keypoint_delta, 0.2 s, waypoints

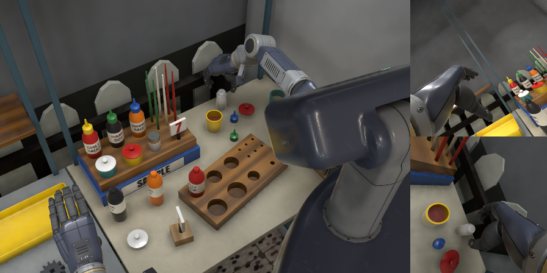R 53 975 1077, 7 98 19, -93 -1 36, 59, tips 15 10 125, 24 84 125, 6 83 125, -10 40 66, -21 39 60. L -255 816 506, -35 50 79, 20 87 -46, 96, tips 15 12 123, 21 -106 124, 4 -106 125, -13 -107 122, -28 -104 102. Base. Camera 1070, 0 75 66, 100 0 0

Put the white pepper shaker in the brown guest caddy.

R498501501493500503511501496t500505500i500495500m500495500r500500500l500500500 L500500500t500500500i500500500m500500500 B500500500
